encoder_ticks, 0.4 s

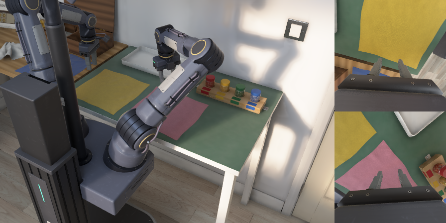R joints 15 40 56 97 -55 77 1, 468 -90 103, 11 -1 -99, 83 -56 9, 45. L joints -13 10 -17 110 -19 62 -71, 388 276 100, -1 0 -100, -97 -23 1, 45. Torso joints 436. Base. Camera -648 -713 912, 69 38 -61, 50 -87 2
2220,2505,2687,3149,1426,2921,2059,45,1900,2158,1853,3295,1827,2748,1238,45,436,0,0,2048

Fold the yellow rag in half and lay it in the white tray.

2090,2586,2712,3159,1416,2955,2044,45,1922,2167,1866,3315,1819,2711,1082,45,437,0,0,2048
